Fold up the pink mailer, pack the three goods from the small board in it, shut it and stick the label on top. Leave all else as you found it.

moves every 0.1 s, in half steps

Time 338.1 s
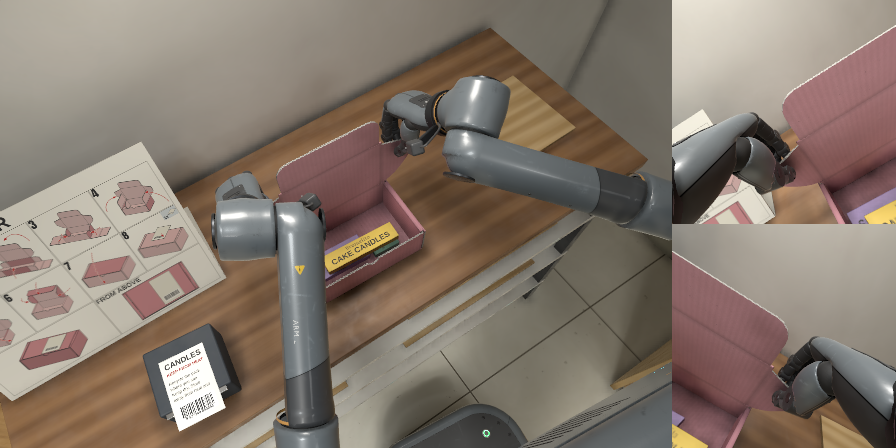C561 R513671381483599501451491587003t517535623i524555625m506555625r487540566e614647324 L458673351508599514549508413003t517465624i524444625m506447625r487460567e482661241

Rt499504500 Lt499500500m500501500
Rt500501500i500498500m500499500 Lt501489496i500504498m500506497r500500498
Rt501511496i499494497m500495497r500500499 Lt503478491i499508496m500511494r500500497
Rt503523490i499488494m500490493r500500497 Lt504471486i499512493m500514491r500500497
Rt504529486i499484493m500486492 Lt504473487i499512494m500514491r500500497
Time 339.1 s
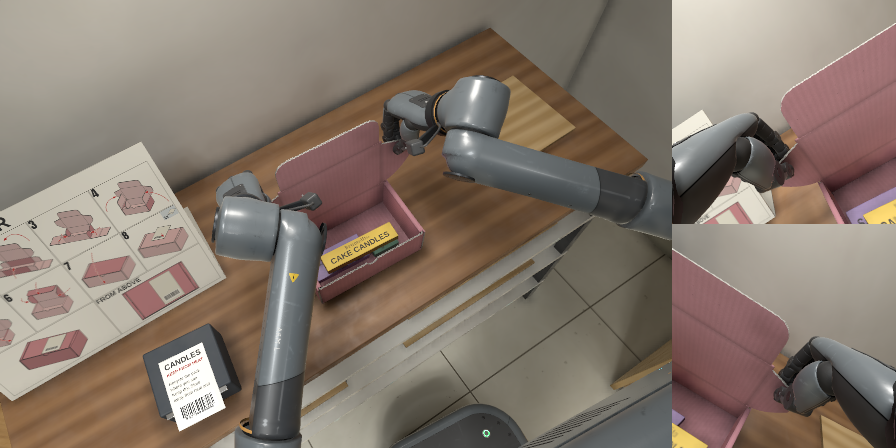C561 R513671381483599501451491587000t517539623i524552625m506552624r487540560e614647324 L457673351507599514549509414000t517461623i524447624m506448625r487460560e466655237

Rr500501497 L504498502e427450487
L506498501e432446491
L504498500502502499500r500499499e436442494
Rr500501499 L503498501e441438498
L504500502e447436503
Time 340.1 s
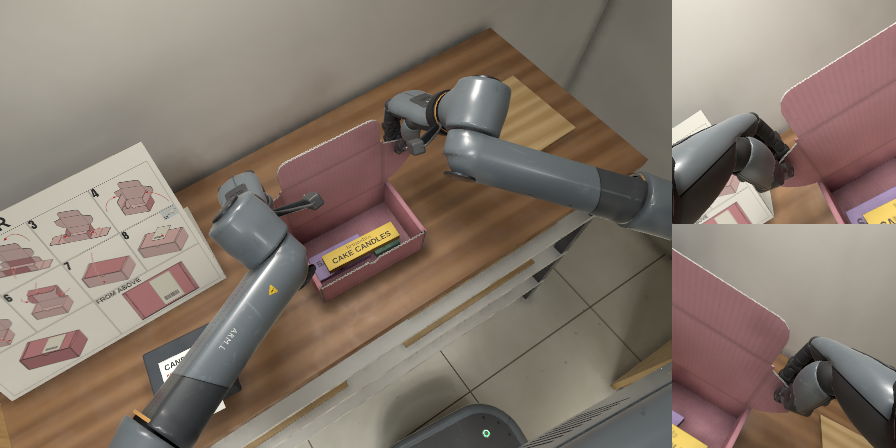C561 R514671382484599501451491587000t517539623i524552625m506552624r487542557e614647324 L457673351507599514550509414000t516461623i524447624m506448624r486457556e437621236

R498498494497518502500 L508500497501482494500e495484510
R501500490493530504500 L508500495502470492500
R501500490493536507500 L510498493501466490500
R500500488492536505500e478512488 L508500495498466489500
R498500489492534505500 L509500496499466491500
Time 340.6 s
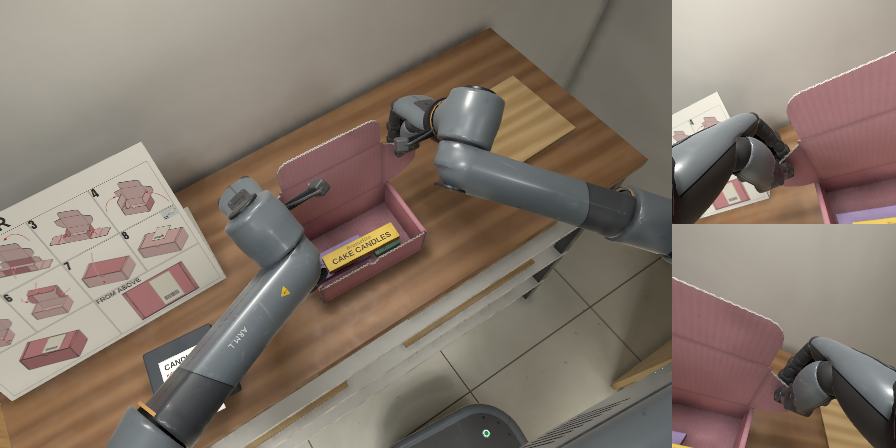C561 R515671380480598500475495597000t516539623i524552625m506552624r487542557e610651321 L458673349511598516570504429000t516461623i524448624m506448624r486457556e437622238

R498500489492534505500 L511500498501464490500
R498500489492536505500 L511500495501466490500
R497500488492536505500 L511500495500466488500
R499502487490534507500 L511500495500464488500
R499502487491534508500 L511502495501464490500
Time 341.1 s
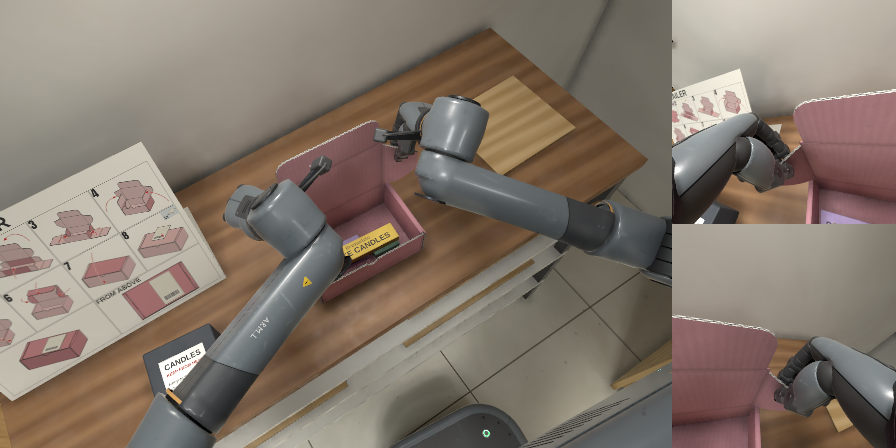C561 R515671377476597500508502600000t516539623i524552625m506552624r487542557e603654317 L460673348513597521590497456000t516462623i524447624m506449624r486457556e441628242

R499502487491536508500 L513502494502466489500e515520516
R499502487491536508500t506528487r500501499 L513502494502466489500
R497504485494536509500e478506488 L511502495502464489500
R496504483495536510500e486502493 L513502494505464490500
R498504482493534512500 L516504492507466488500t505472486
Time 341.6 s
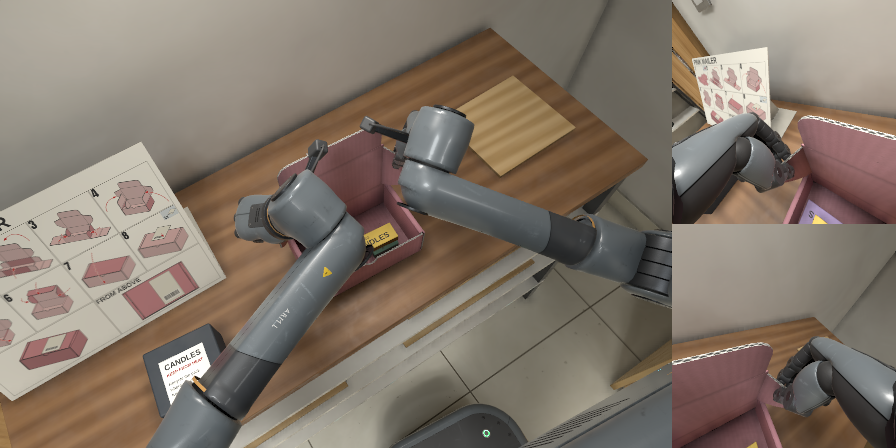C561 R515672374469595503540510591000t517538623i524552625m506551623r486543556e597655313 L463673346514595528599489487000t517462623i524448624m506449624r486457556e445634246

R499506479494534513500 L518504491507466488500
R496506479493534514500 L519504492508466487500
R493508478494532516500 L520506494510466486500
R492510477496530519500 L523508492512468485500
R491512472498528523500m500489494 L525510491516472487500
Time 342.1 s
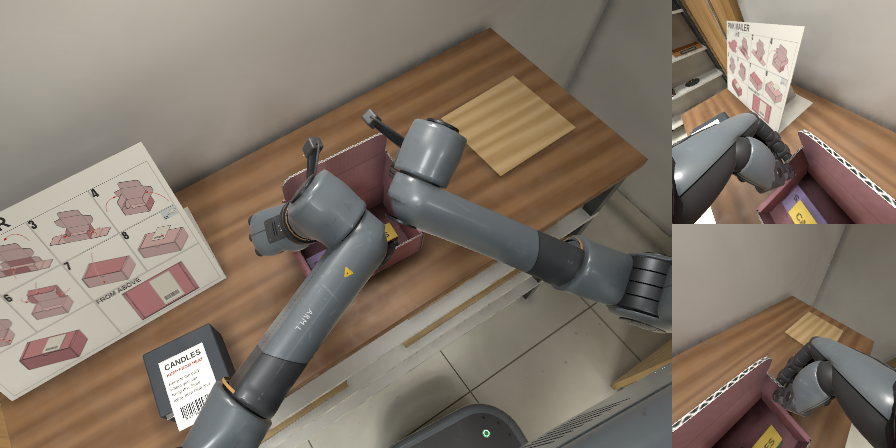C561 R514673369458590510563522574000t518537623i524552625m506551623r486543556e592658305 L468675344514590541596478517000t517463623i524448624m506449624r486457556e452641246

R492518469505524526500 L530514490524476489500e514522477
R494524466512516526500 L529520486530482495500e504514466
R499528465520508523500 L529526482531492504500e507516455
R501532468526500521500 L524528482533500510500e517526446
R503536472530496521500e573512462 L520532480533502514500e526532438
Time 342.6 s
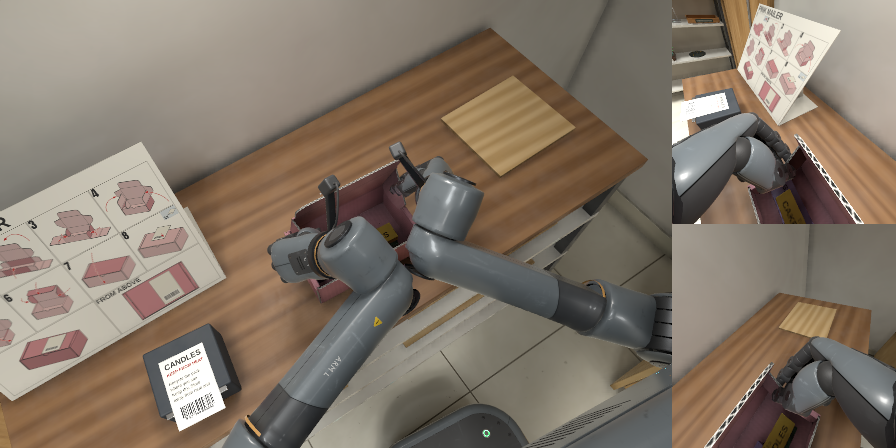C561 R515677362443576530569525568000t519537623i524554625m506551624r486543556e601664293 L473679340504577564594475524000t518463623i524446624m506449624r486457556e455646237

R504540473531494518500e572506468 L517534479531504515500e532530436
R504540476530494516500e564500473 L515536483531504518500e532526439
R504542481531494515500 L511536483531504518500e533522445
R504544483530492514500 L510536486529506519500e537522447
R505544485529492512500t503529486i499482492m500489494 L507536488529506522500e558530443
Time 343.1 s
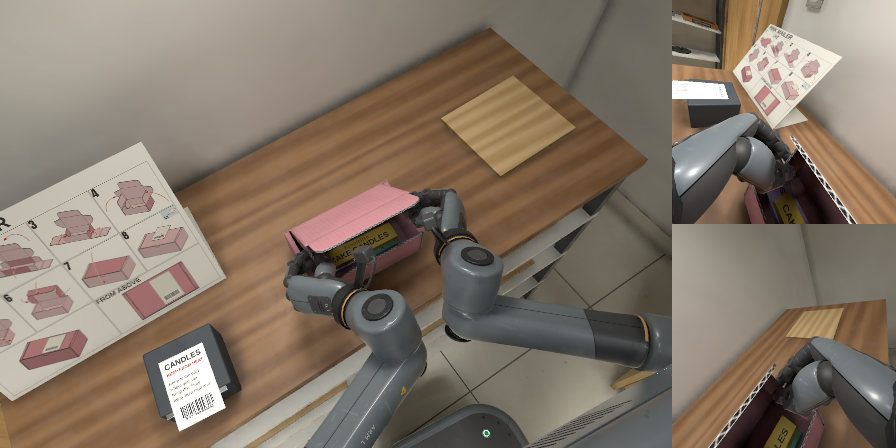C561 R518685357433555550565511575000t518537623i524553625m506551624r486543556e617664287 L476687334493555583598488516000t518463623i524447624m506449624r486457556e464653222

R504542488530492509500 L505532492529504522500e605544430
R503538491525494505500 L501528490520504520500e627542432
R500524496514494503500 L499518491e581520459
R496512498 Le526504485
R496510498497496499500
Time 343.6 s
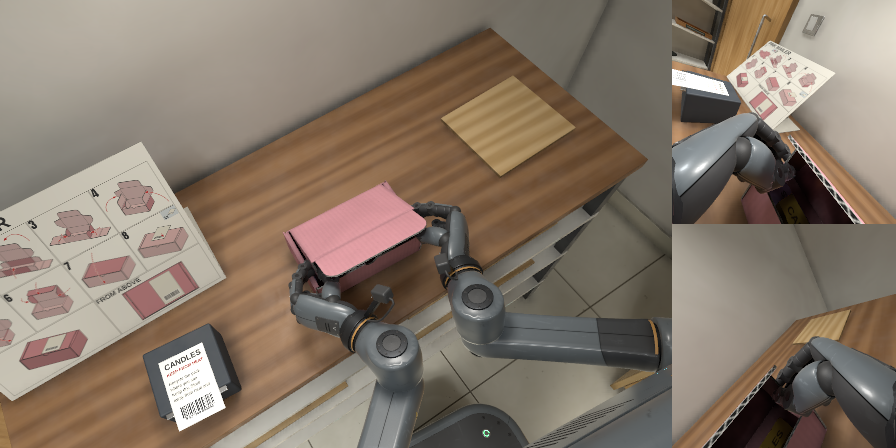C561 R520690356429540558563499578000t518537623i524553625m506551624r486543556e621663288 L477692333489541590599499513000t517463623i524447624m506449624r486457556e485660210

hold
Rt503528488i499484493m500490495 Lt503472487i499512495m500512493
Rt501514495i499492497m500495498 Lt501486495i500506498m500506497
Rt500499500i500501500m500500499 Lt500501500i500501500m500499500
Rm500501500 Li500499500
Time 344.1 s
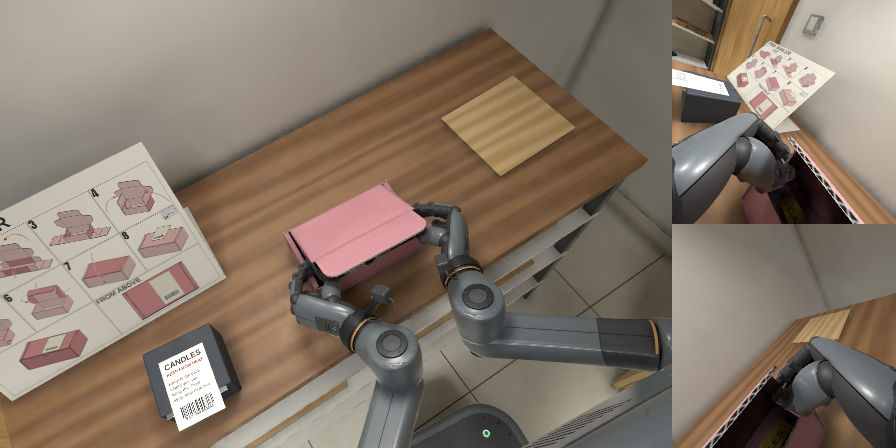C561 R520690356429541557563500578000t518536624i524554625m506552624r486543556e622663288 L477692333488541590599499513000t517464623i524447624m506450624r486457556e485661210

R497506499t500499500i500501500m500502500 Lt500501500i500498500m500498500
Rt499498499i500501499m500502500 L500502500498500501500t500501499i500498499m500497500
Rt500497499i500502499m500504500 Lt500503500i500497500m500495501
Rt499491500i501512500m500513500r500498504 Lt500508500i501490500m500486500r500501504
Rt499487500i502517499m500516500r500499505 Lt500513500i502482500m500481500r500502506
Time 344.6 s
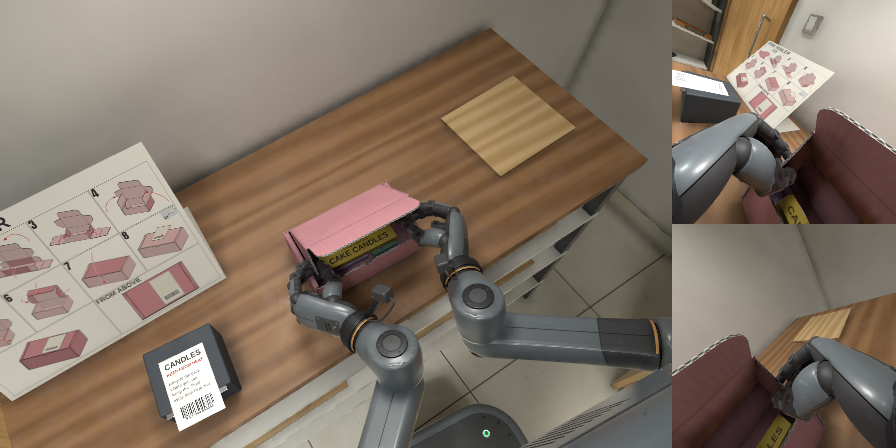C561 R519691356428541556562500579010t518532623i525560625m506557623r486542557e622663288 L477692333489542590599500513009t517469623i525441624m506445623r487458557e485661210

Rt499484501i502519499m500522500r500499505 Lt500516500i501485501m500475500r500502508
Rt499483501i502516500m500526500r500499506 L497502499500500500500i501487501m500474500
Rt500482500i501515500m500520500r500499505 L498500501m500488501r500500504
Rt500482500i501515501m500515501r500499504 Lm500500501r500500502
Rt500484500i501514500m500513501 Li500499500
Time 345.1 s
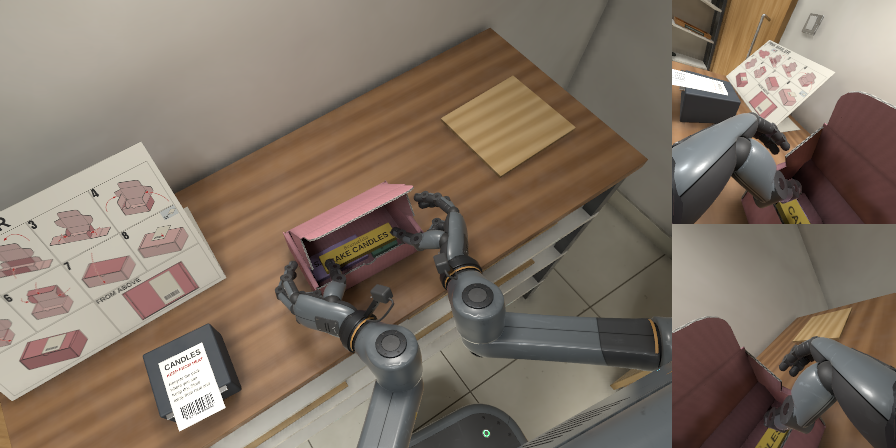C561 R519691356428542556562500579066t517506624i527587625m506589624r487540565e622663288 L477692333489542590599499513048t517484623i526422625m506418624r487460566e485660210

R500500500t500483499i501515500m500515501r500500501 Lm500504501r500500501
Rt500487498i501513499m500514500
hold
Ri500504499 Lm500501500
hold
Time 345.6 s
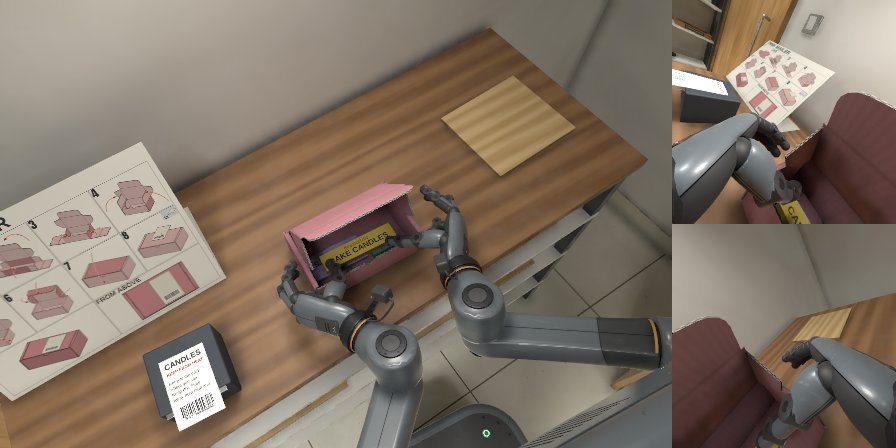C561 R519691356428542556562500579096t517487622i529605624m506607624r487540566e622663288 L477692333489542590599499513046t517485623i526422625m506422625r487460567e485660210

hold
hold
R505492492 L502492492
R514480481 L507482478
R532466487501494502500 L504466469498502504500
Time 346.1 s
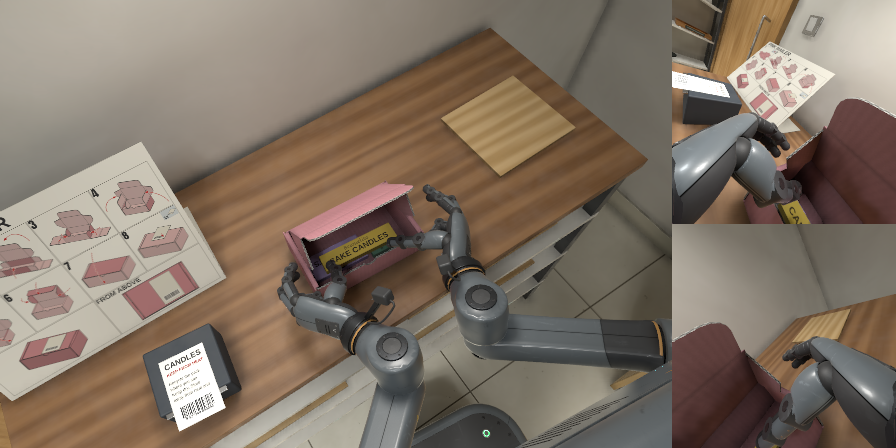C561 R521689354428542556562501579096t517487622i529606623m506607624r487540566e624662287 L477691331489542590599499513046t517485623i526422625m506422625r487460567e485660207

R552456502500486504500 L492450462492508510500
R560454526502476506500e585468488 L474444464486512516500
R561458546503468508500e581464474 L460442471484516520500
R548470548501464509500e565466479 L455440479481518522500
R524486537501464509500e542476494 L462444486479518523500e443460478
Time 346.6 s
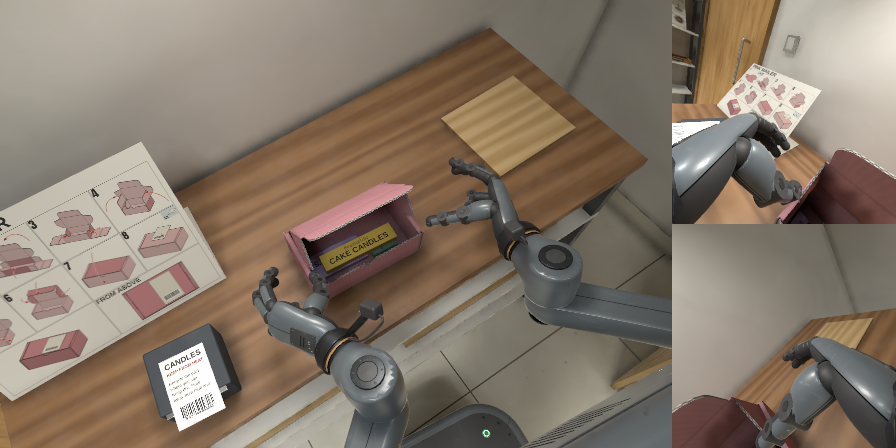C561 R534678361415537537541503591096t517487622i529606623m506607624r487540566e644654283 L470676322493552585599515499046t517485623i526422625m506422625r487460567e476652196

R505500530504466509500e517490501 L471450495480518525500e446464490
R493512526504466509500e493504493 L478454507482518524500e453470502
R486518523501464509500e466524477 L488458515481518522500e458476513
R483524521500464507500 L494460520482518524500
R479526519500466507500 L496464524480518525500
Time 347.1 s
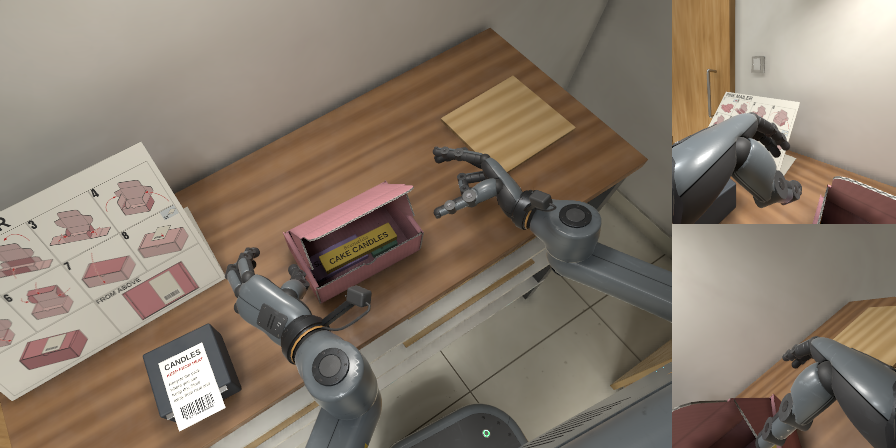C561 R532680367404528506507503600096t517487622i529606623m506607624r487540566e639657280 L465664323493566575591535478046t517485623i526422625m506422625r487460567e463644197

R475526516501466509500e438528504 L499466524479518523500
R475524516501466509500e450518530 L503466527481518522500
R476524518501466509500e459510548 L506468532481518522500
R474524519501464509500e461504561 L510470534480518525500
R474522519501466509500 L513472535481518522500
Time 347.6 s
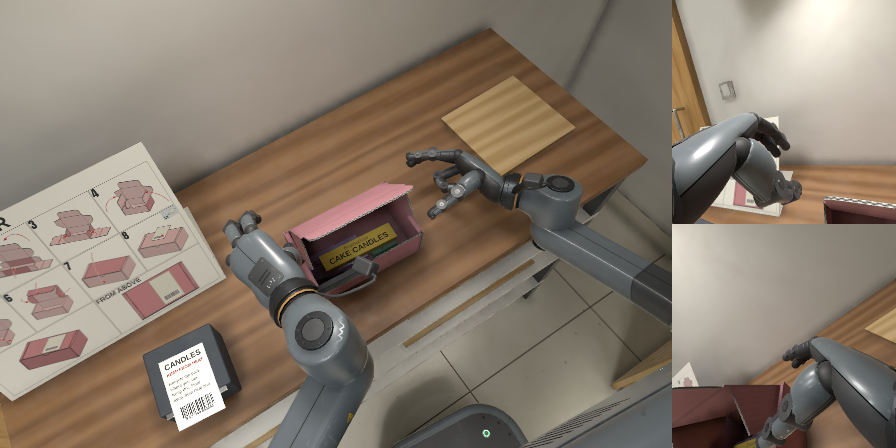C561 R525687370405520474474501597096t517487622i529606623m506607624r487540566e625662288 L465655331489577563576547455046t517485623i526422625m506422625r487460567e453640208

R483516514502476506500 L516474540481518522500
R492506505501490502500 L523478542481518522500
L528482546481518522500
L535484551480520525500e487492582
L538486554480520525500e489490586
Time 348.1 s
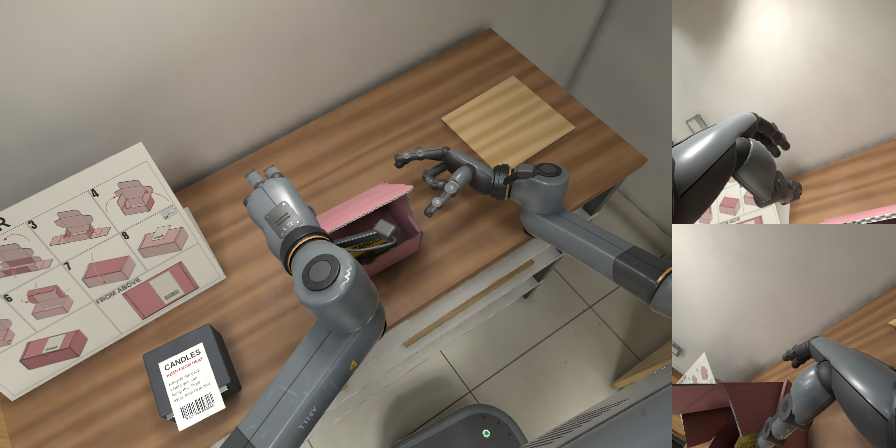C561 R523688371408517464464500593096t517487622i529606623m506607624r487540566e621661295 L471650343481584550555551434046t517485623i526422625m506422625r487460567e447638227

L537488557481518522500e496492586
L527490542485514514500
L513494516493506507500
hold
hold
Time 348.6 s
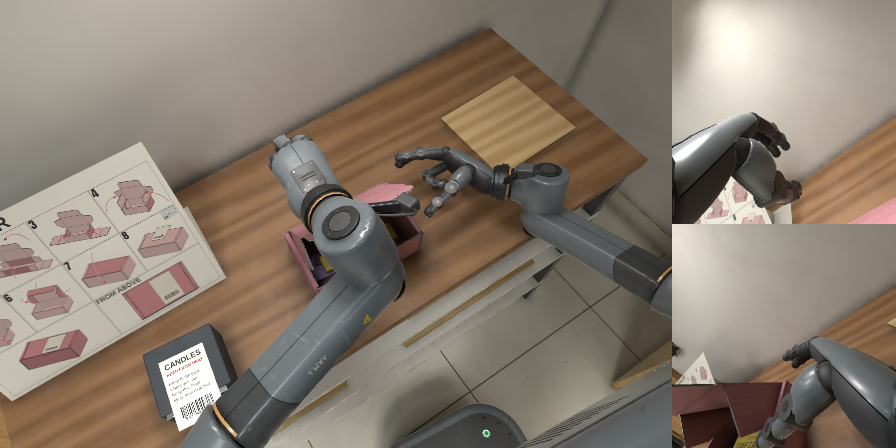C561 R523689372408518464464500593096t517487622i529606623m506607624r487540566e621661295 L477648352475587543543549424046t517485623i526422625m506422625r487460567e447637240

hold
hold
Ri501509496m500510498
Ri501507497m500513496
Ri501506497m500513496
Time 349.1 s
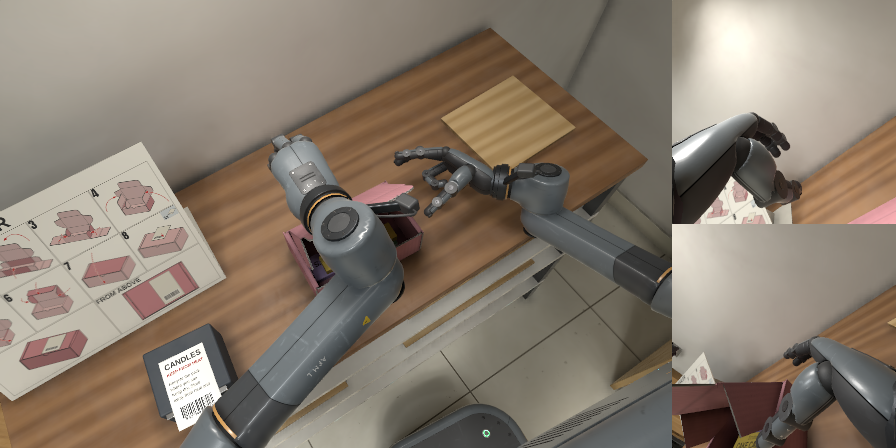C561 R523689372408518464464500593096t517487622i530613621m506616623r487540566e621661295 L476648352475587543543549424046t517485623i526422625m506422625r487460567e447637240

Ri501506497m500512495 L500500500
Ri501507496m500509497
Ri501507496m500507498
Ri501505497m500505499
Rm500505498
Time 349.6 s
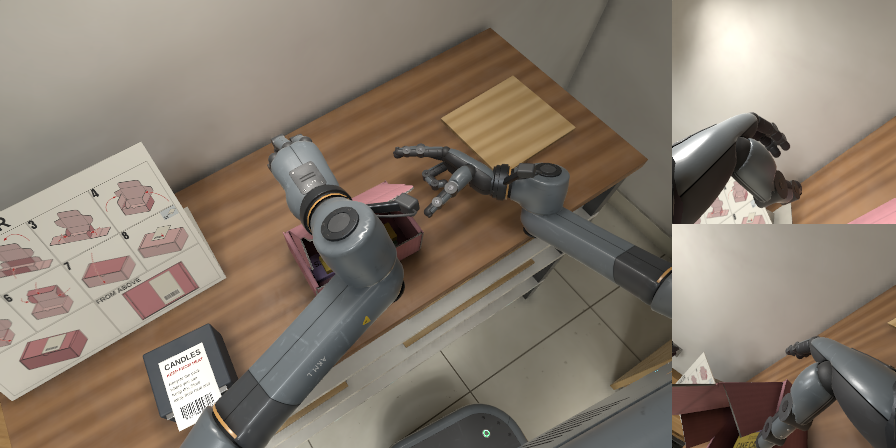C561 R523689372408518464464500593096t517487622i531620617m506630618r487540566e621661295 L476648352475587543543549424046t517485623i526422625m506422625r487460567e447637240

Ri501505497m500505498
Ri501505497m500505498
Ri501505497
Ri501505496
R498502497i501505496 L503500501
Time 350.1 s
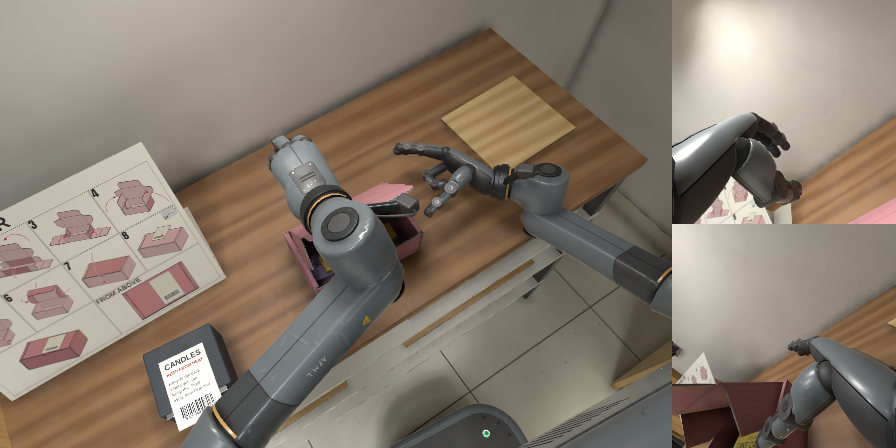C561 R523689372408518464464500593096t517487622i531627612m506636615r487540566e621661295 L476648352475587543543549424046t517485623i526422625m506422625r487460567e447637240

R482508483i501505496 L522502505
R466514470500502500500 L541506512500502500500
R459514467 L551508517
R464510473500502500500 L553508516
R468508480500502500500 L553506516502502499500
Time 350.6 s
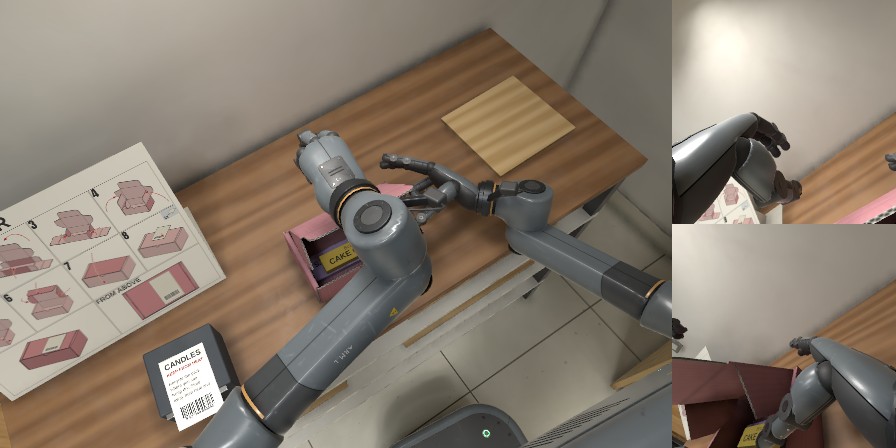C561 R515692365408518465465500594096t517487622i532632608m506636615r487540566e617663291 L487649355476587543542550424046t517485623i526422625m506422625r487460567e452641248

R474508486 L550508515e523508532
R486512493 L547510510500502500500
R493512497 L543512508
R498514501 L535514503
R498512501 L528514499
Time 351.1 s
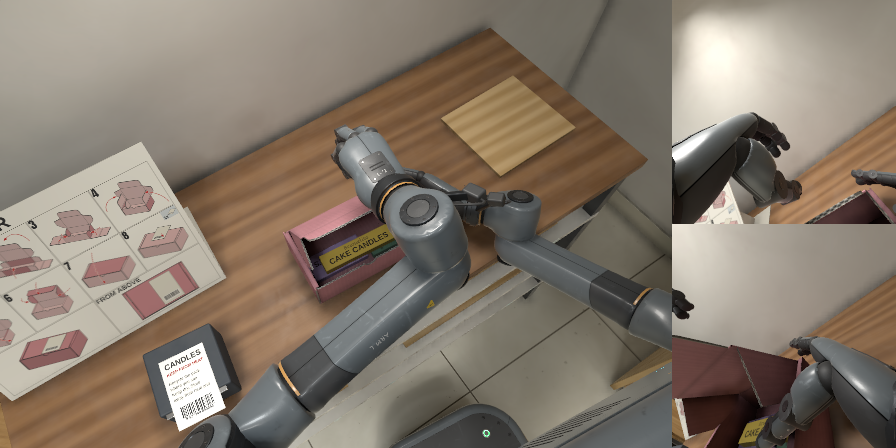C561 R511695363408517466465500594096t517487622i532632608m506636615r487540566e613664289 L499653358476587544541550424046t517485623i526422625m506422625r487460567e459644255

L524514496
L523514495
Rt497500500 L517518489
Rt496500500 L512520482
Rt495501500 L512522478t499500501
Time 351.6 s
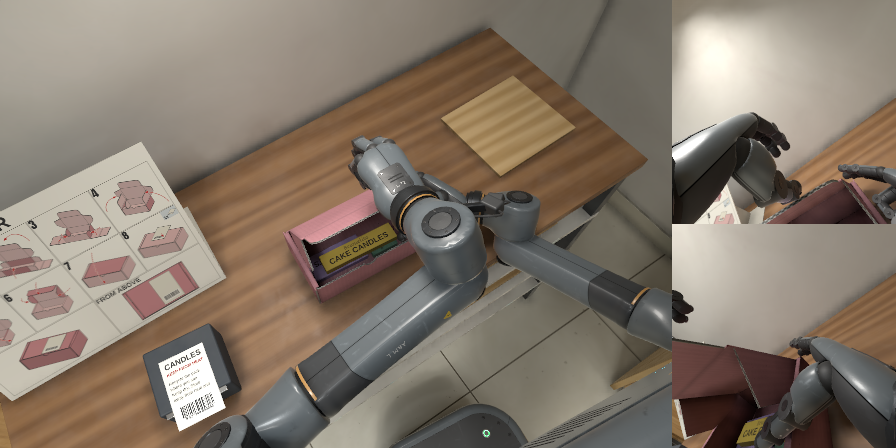C561 R511695363408518466465500594096t518487622i532632608m506636615r487540566e613664290 L505657355476587544541550424046t517484623i526422625m506422625r487460567e462647254

Rt494501500 L512520478e498506489
Rt494501500 L510522479e498504489
L510524482t500501500
Rt497502500 L508526483
R502506499t499501500 L506528484t500503500
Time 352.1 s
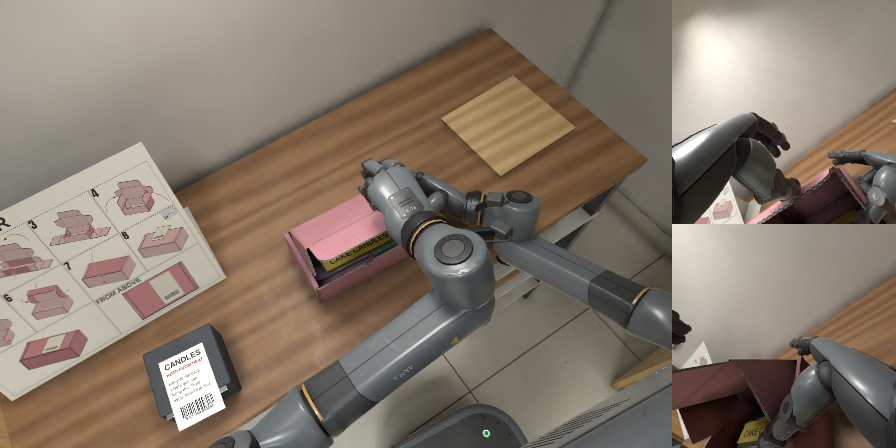C561 R511695363408518466465500594096t515488622i532632608m506636615r487540566e613664290 L508663349476587544541550424042t517481624i526422625m506422625r487460567e462649251

Rt500501500 L506532487500500500500t500505500
Rt501499500 L505536490501500502500t500506500
Rt502502501 L503540493505500504500t500509500
Rt502504501 L502540499508500505500t500511501
Rt500504501 L499540503508500505500t499512501e500500496
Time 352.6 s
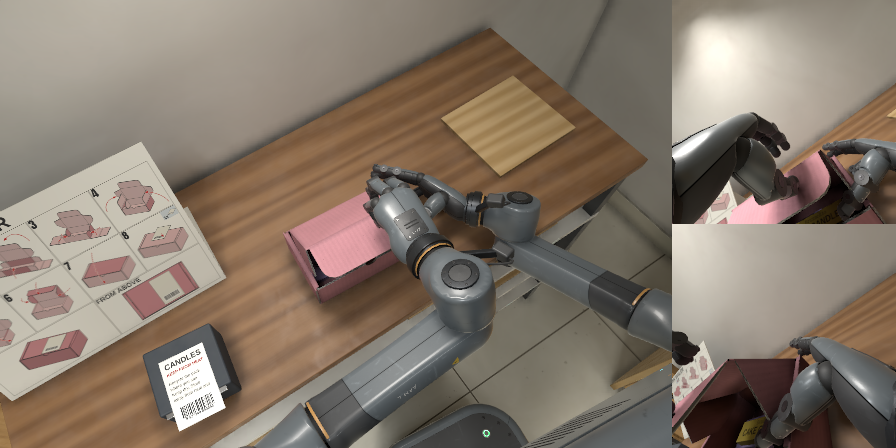C561 R511696363408518466465500594096t519489623i532632608m506636615r487540566e613664290 L509670347475584548540554426040t517479623i526422625m506422625r487460567e463650247

Rt498505501 L497536507508500505500t499513501
Rt496505501 L494526506t499511500
Rt495505501 Lt500508500
Rt494505501
Rt494505501 Lt500502500
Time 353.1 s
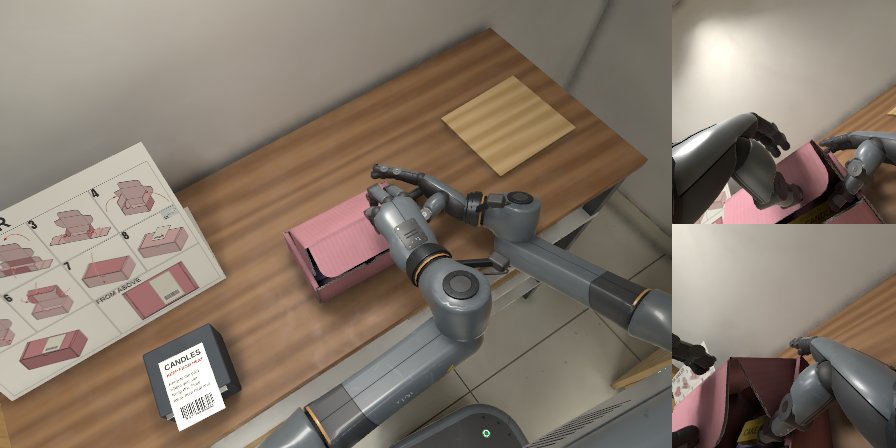C561 R511695363408518466465500594096t517493624i532632608m506636615r487540566e613664290 L509675347473582550539557427052t516490623i526422625m506422625r487460567e463650246

Rt500494498i499487509m500475509 L496504505t500500501
Rt501492497i497477514m500473509 L494510509t500498500
Rt501492497m500479507 L492518513t500497500
Rt499495499i499487507m500487503 L491520515t500497500
Ri499493503m500487502 L492516517499500498500t500497500
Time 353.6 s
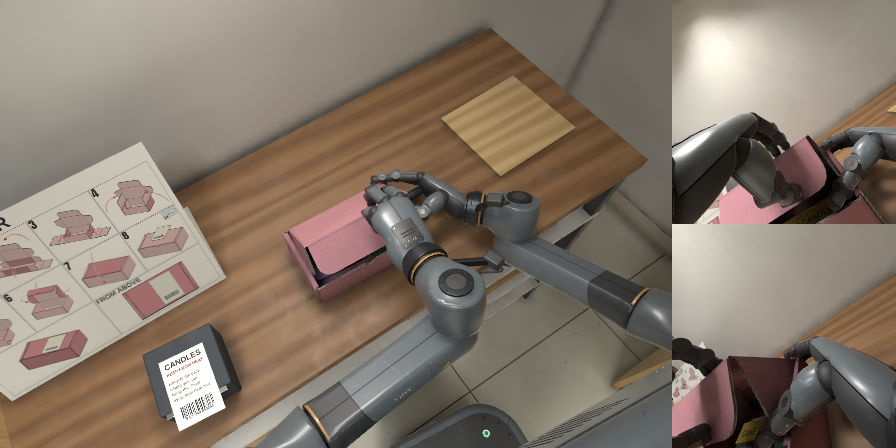C561 R511695363407518466466500594096t519486621i529610622m506615623r487540566e613664290 L508678349473582550539557427050t517488624i526422625m506422625r487460567e463650247

Rt497498499m500487502 L492514517496500498500t500496500
Ri500498501m500488502 L492512517493500497500t501495500
Rt497500500m500488503 L490512518491500497500t501495500
R501502497498498501500t497502500m500487502 L490512518492500495500t501495500
R501500497493496497500t496502501m500486503 Lt501495500
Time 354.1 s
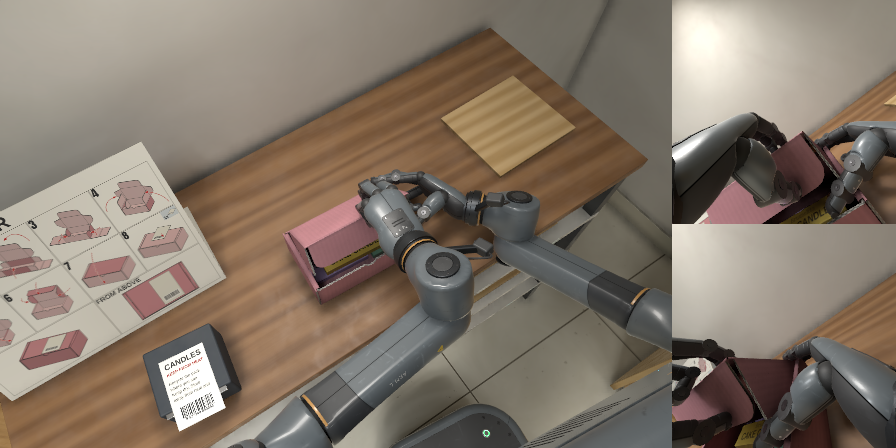C561 R511695364407517466466500594096t518483620i529607623m506611623r487540566e613664290 L506681353476587544541550424047t516486624i526422625m506422625r487460567e463650249

R502498499490492495500t496503501 L498502504499500498500
R501496502488484496500t498504501m500486502 Lt501495500
R500496507488476496500t500504501m500485502 L499504503500500500500
R502498511489470498500t501503501
R504498514492468498500t502502501m500486503 Lt502496499
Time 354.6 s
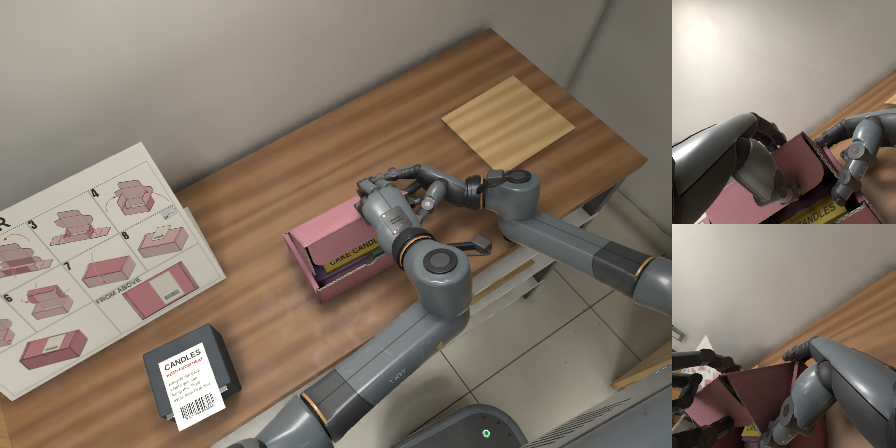C561 R512694365414517451452510587096t514487621i529606623m506607624r487540566e616660302 L505681353476587544541550423046t516485624i526422625m506422625r487460566e463650249

R506500513494468499500
R506500513496470500500t503502501 Lt502495499
R503500505497480502500
Rt501500500m500492501 Lr500501501
Rt500499500m500493501 Lt501495500
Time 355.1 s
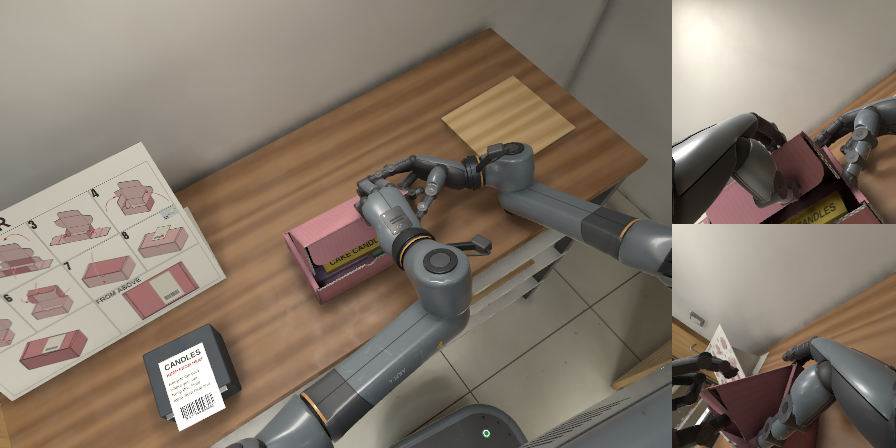C561 R514694368425514435436511576096t517489622i529606623m506603626r487540566e611655313 L505681353476587544541550423046t517485623i526422625m506422625r487460566e463650249

Rm500494501
Rt500499500m500494501
Rm500495501
R498500497 L499506503498500497500r500500501
Rm500496500 L497514502486500493500t501495500e497496507
L497522502475500487500e499496510
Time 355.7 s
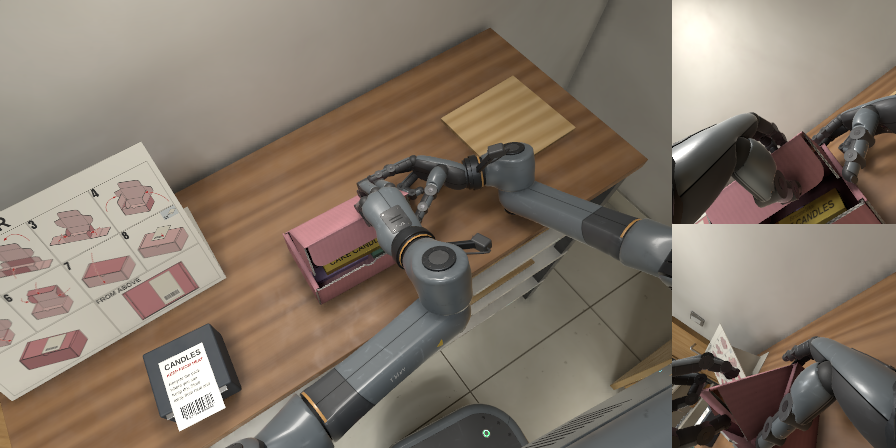C561 R514694368425515435436512576096t517487622i529606623m506605625r487540566e611655313 L505682353478589540542545421046t517484623i526422625m506422625r487460566e463650250

Rm500496500 L498526501483500489500
L503526498492500495500
L502528496491500494500
L501526497487500492500r500499503
Lr500499502
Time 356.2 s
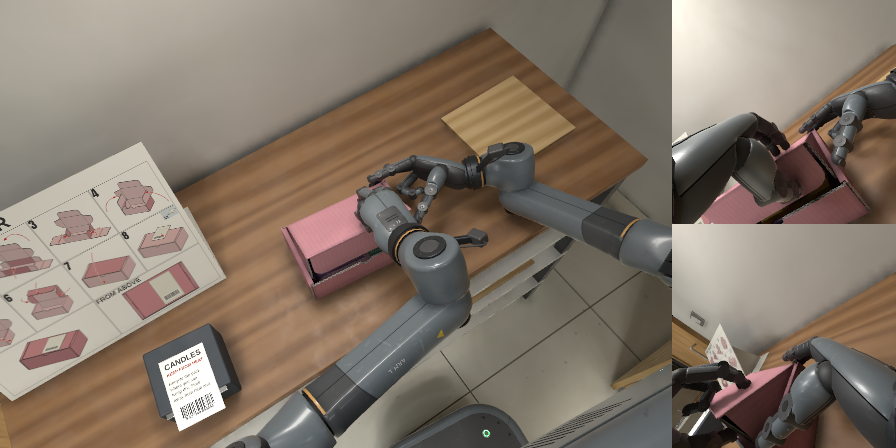C561 R514694368425515435436512576096t517487622i529606623m506606624r487540566e611655313 L506687352484595528545533417047t517484624i526422625m506420625r487460567e464650250

L498510501
Rm500496501 Li500501500m500503500r500500499
Lm500504500
Rt500503501i500497501m500497501 L498508501495502496500
Rt500509501i499492501m500498500 L495512503486506493500
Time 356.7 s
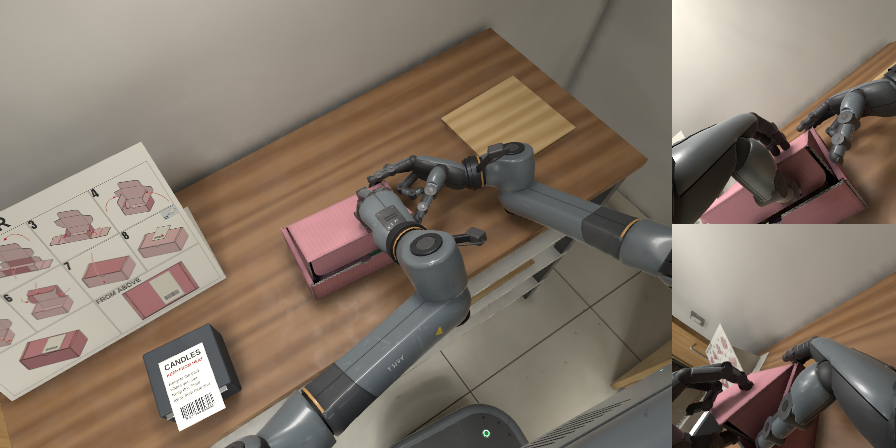C561 R514694368425515435436512576096t517489622i529604624m506607624r487540566e611655313 L506688352486596526545530416047t517485624i526422625m506420624r487460567e464650250

Rt500512501i499489501m500499500 L493516504479508490500m500505500
Rt500511500i499488500 L496518500478506488500
Rt500511500i499489500 L497520499478502488500
Rt500513500i499488500 L497520499474500489500t500493500e500494519
R502500503t500514500i499488500m500498501 L497522502470500486500t500494500i500501500m500502501e502492525
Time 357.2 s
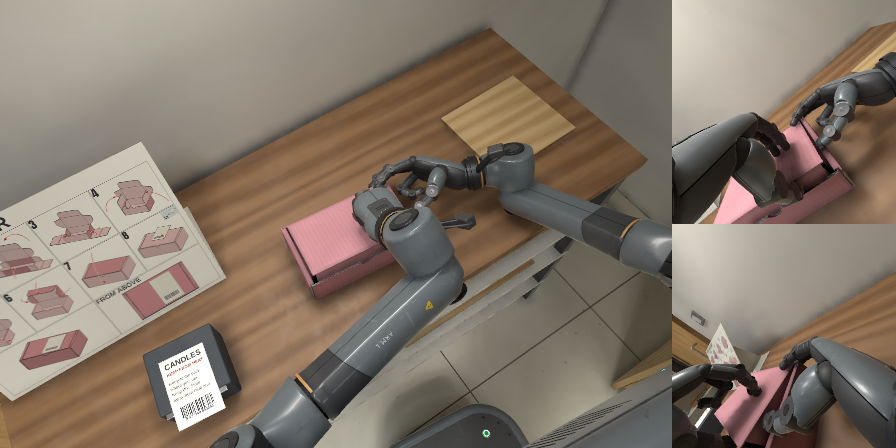C561 R514694368425514435436512576072t517508623i527584625m506608624r487540566e611655313 L506691351496600507544508411052t517490624i526422625m506421624r487460567e463649253

R520494516t500513500i499489500 L496520505469500485500t500490499i500503500m500503500r500500498e504492524
R536484529t500513500i499488500m500498501 L496518505472500487500t501482498i500506499m500505499r500500497
R547472536t500511500i499488500 L499510503485500491500t500488498i500504499m500505499r500500497
R550460530t500509500i499487500 L502502499t500505500i500497500m500498501r500500501
R551440517t500507500i499494500 L502482496
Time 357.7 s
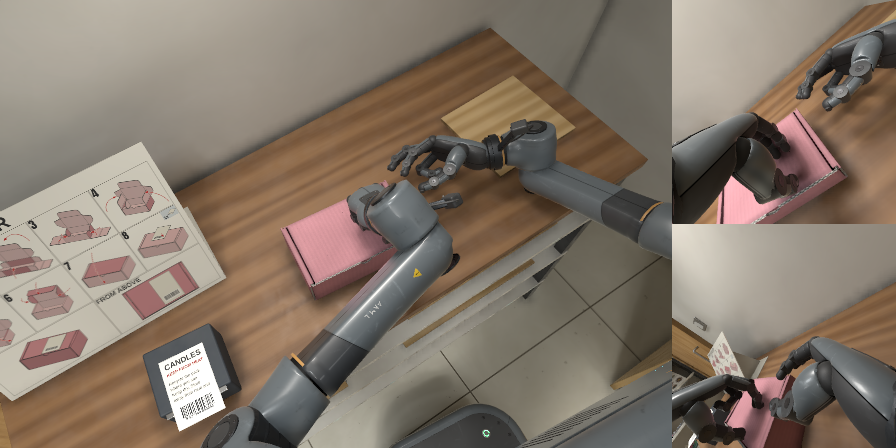C561 R524687375426515435436512576044t517526623i525566625m506606625r487540566e617653316 L505693352504600492544491411038t517479623i526424624m506424624r487460565e464648257

R545434507t500498500i500499500m500499500 L498464494i500495501
R527458501500500500500t500504499i500496499m500493501r500500499 L489454486503502501500i500498500
Rt500499500i500498500m500498500r500500501 L477456472508502502500i500501500
Rt500501501m500494500r500500501 L458470446514502500500i500501500
Rm500491499 L441484427520502501500e446486394
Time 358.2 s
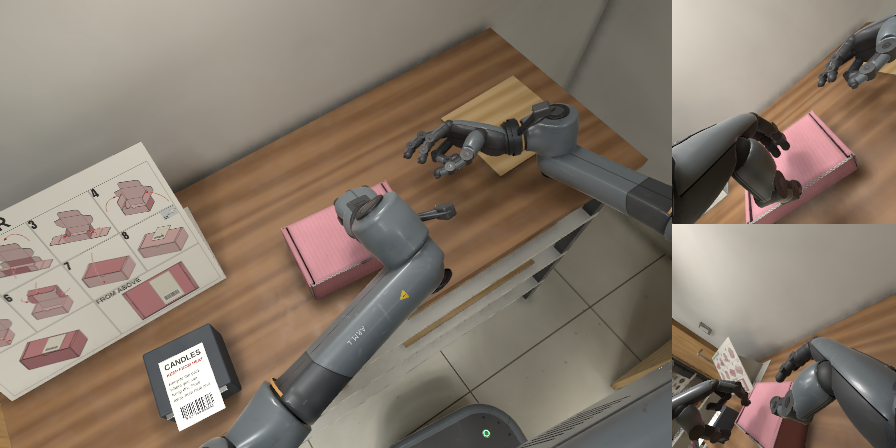C561 R529679376426515435436512576039t517527624i525563625m506600625r487540567e625651316 L499682343504600500543499410046t517484623i526422625m506422625r487460566e458646249

Rt500502500m500489499 L434492416523502502500e443476375
Rt500503500m500489500 L435492414523502502500e453464368
Rt500504500m500488500 L436494415522502500500e462448365
Rm500488500 L438494419522502500500
Rm500488500 L438494419523502502500
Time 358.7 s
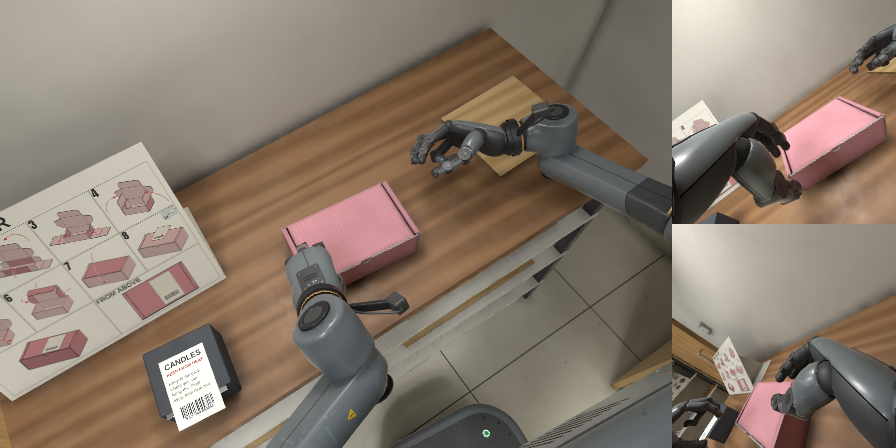C561 R529679375426515435436512576025t517531624i525563625m506581624r487540567e625651316 L481680321503598521541518411046t517484623i526422625m506422625r487460566e447635212

Rm500488500 L435494418523502502500
Rm500488500 L435494418523502502500e508404387
Rm500488500 L438494419523502502500e520402394
Rt501508498i500496499m500498499r500500499 L443494423523504502500e546430399
Rt500500499i500499500m500496500 L443496427523504502500
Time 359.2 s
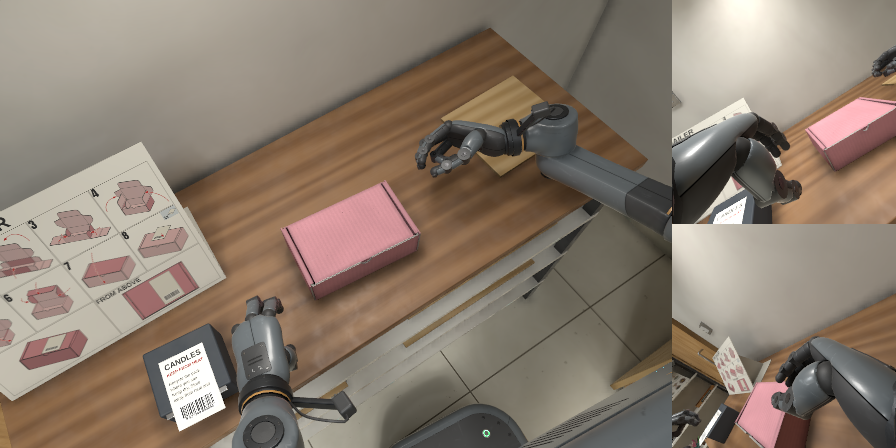C561 R529679375426514435436512576014t517534623i525561624m506567624r487540567e625651316 L465678299502591541538538415046t517484623i526422625m506422625r487460566e451611181

Rt500498500m500496500 L448498434518502502500
Ri500502500 L448500438514500503500
Rm500498500 L451500443511500502500
Rr500500501 L449502440513500501500
L448502434516500502500e664576506
